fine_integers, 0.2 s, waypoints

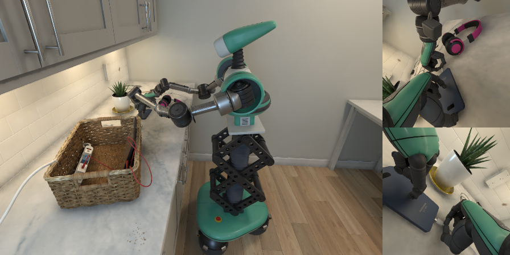R 591 -220 917, 12 -18 -98, 99 -8 14, 0, tips 17 39 108, 19 50 108, 7 45 62, -10 43 56, -22 41 51. L 596 -68 932, 15 -11 -98, 4 99 -10, 44, tips 16 -6 124, 15 -87 125, 6 -44 74, -10 -40 67, -21 -39 59. Base. Camera 211 1142 1494, 5 -88 -47, -100 -6 1
59139,-21990,91704,21601,19675,-502,0,1689,3877,10764,1942,4960,10846,662,4485,6234,-993,4268,5592,-2226,4145,5071,59572,-6838,93243,538,29861,-1580,4416,1623,-608,12357,1485,-8695,12518,627,-4354,7419,-996,-3990,6657,-2109,-3941,5922,0,0,0

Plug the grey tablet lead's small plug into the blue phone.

59298,-21623,91567,21606,19692,-517,17,2085,6208,9011,2440,2860,8849,659,4487,6224,-1011,4279,5666,-2159,4190,5139,59609,-6705,92001,564,29978,-1162,2906,1823,-1008,12457,1753,-7818,12541,629,-4360,7391,-1002,-3981,6657,-2152,-3946,5838,0,9,3
